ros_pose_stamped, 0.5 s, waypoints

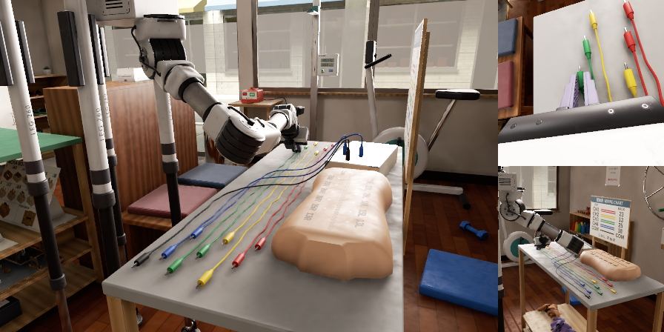R 514 393 796, -1 74 -67, 100 1 -1, 11. Base. Camera 847 -860 1130, -37 88 -30, 92 38 -3
pose: {position: {x: 0.5135, y: 0.3929, z: 0.7955}, orientation: {x: -0.645, y: -0.647, z: -0.284, w: 0.291}}
gripper: {position: 0.0107}
base: {forward: 0.0000, left: 0.0000, turn_left: 0.000}

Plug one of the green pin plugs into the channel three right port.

pose: {position: {x: 0.5481, y: 0.3715, z: 0.8878}, orientation: {x: -0.644, y: -0.744, z: -0.138, w: 0.110}}
gripper: {position: 0.0001}
base: {forward: -0.0002, left: 0.0000, turn_left: 0.000}
